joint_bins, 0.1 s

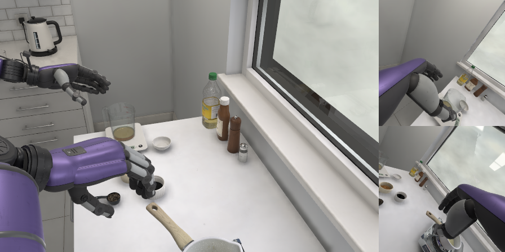R joints 97 34 -80 135 -135 86 -107, 636 -46 324, 33 5 -94, 85 42 32, 62, tips 26 38 218, 36 126 219, 7 126 219, -22 127 213, -48 131 192. L joints 90 119 -106 125 24 -12 133, 593 733 225, 70 -55 -46, -61 -79 0, 147, tips 26 5 218, 37 -168 220, 7 -168 220, -22 -169 213, -48 -170 186. Torso joints 482. Camera 633 -674 934, 23 80 -55, 96 -27 0

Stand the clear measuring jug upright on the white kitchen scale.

132 128 132 127 134 129 127 94 128 128 128 128 128 128 128 128 128 128 128 128 128 128 128 119 129 140 130 133 128 128 223 128 128 128 128 128 128 128 128 128 128 128 128 128 128 128 118
